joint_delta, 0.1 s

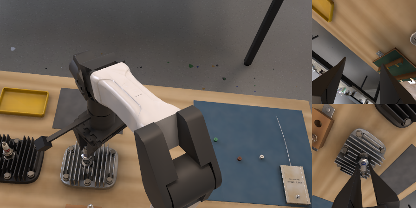R joints 35 1 114 65 90 76, 250 -111 77, 1 1 -100, 65 76 1, 21. L joints -17 -17 123 48 72 15, 328 316 120, 49 -17 -85, -36 85 -38, 75. Camera -124 -212 832, 57 -5 -82, 9 -99 12

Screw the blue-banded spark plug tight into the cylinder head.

R515539459503500259500
